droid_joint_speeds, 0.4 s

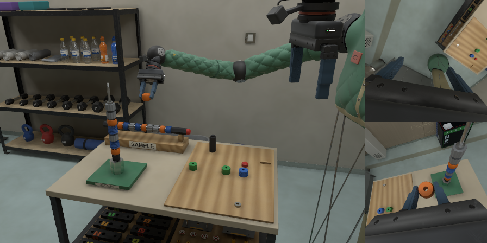R joints 55 41 -43 85 -89 73 -41, 932 -239 1127, 24 67 -70, 94 -34 0, 38. L joints 142 76 -124 123 108 -98 44, 574 445 1343, 0 0 -100, 0 -100 0, 110. Torso joints 811. Base. Camera 861 1014 1503, -6 -93 -37, -100 7 -2

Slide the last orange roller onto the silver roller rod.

[0.32, -0.15, -0.07, -0.25, -0.35, -0.09, 0.58, 0.76, 0.00, 0.00, 0.00, 0.00, 0.00, 0.00, 0.00, 0.00, 0.000, 0.000, 0.000, 0.000]
